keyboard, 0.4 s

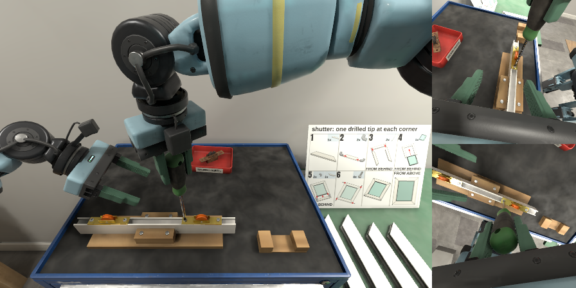R -74 261 253, 0 100 0, 82 0 57, 34. L -172 338 286, 82 57 0, -1 2 -100, 70. Base. Head 0 38. Camera 480, 0 61 79, 100 0 0

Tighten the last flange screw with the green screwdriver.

R> e14 x32
